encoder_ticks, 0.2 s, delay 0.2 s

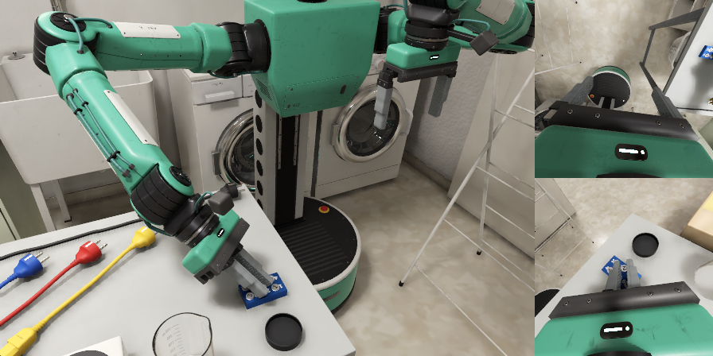R joints -53 113 33 95 149 -27 118, 659 -409 33, 54 54 -65, 72 -70 1, 11. L joints 103 2 -75 75 -81 108 -104, 571 -91 227, 0 0 -100, 0 -100 0, 110. Torso joints 518. Camera 1022 -559 507, -75 33 -57, 40 92 0
1441,3338,2418,3134,3746,1738,3392,11,3218,2074,1190,2899,1125,3272,860,110,518

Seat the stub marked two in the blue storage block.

1434,3339,2422,3133,3749,1741,3387,0,3218,2073,1190,2898,1124,3272,859,110,518
